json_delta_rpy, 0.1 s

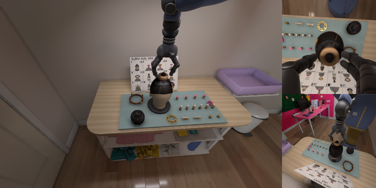R 754 -5 299, 0 0 -100, -26 97 0, 70, tips 0 -47 176, 15 45 178, -15 46 178. Base. Camera 139 13 657, 73 15 -66, 20 -98 0

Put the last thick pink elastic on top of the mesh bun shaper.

{"arm": {"position": {"x": -0.1, "y": -0.5, "z": 2.6}, "grip": 0.47}}
